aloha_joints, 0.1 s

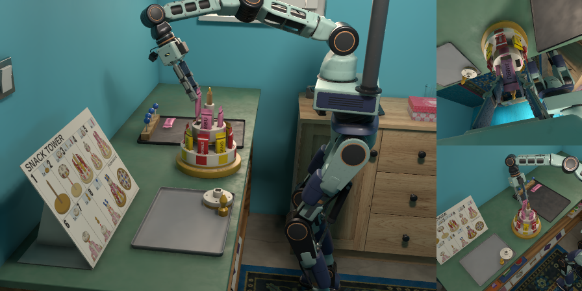R joints -12 69 53 43 -27 104 -134, 485 325 1019, -50 0 -87, 2 -100 0, 35. Torso joints 397. Base. Camera 4 1904 1518, 22 -90 -39, -97 -25 2
[-0.204, 1.204, 0.926, 0.757, -0.479, 1.819, -2.344, 0.25, 0.397, 0.000, 0.000, 0.000]

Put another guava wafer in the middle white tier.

[-0.215, 1.213, 0.922, 0.742, -0.484, 1.830, -2.351, 0.23, 0.397, 0.000, 0.000, 0.000]
